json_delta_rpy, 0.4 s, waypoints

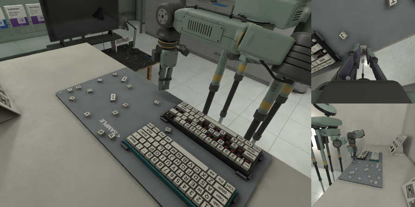R 537 -112 55, 0 0 -100, -33 -94 0, 15. Camera 949 334 440, -51 -59 -62, -79 60 8

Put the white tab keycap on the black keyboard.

{"arm": {"position": {"x": 5.4, "y": 139.4, "z": 16.4}, "rotation": {"roll": 0.0, "pitch": 0.3, "yaw": -22.8}, "grip": 0.11}}
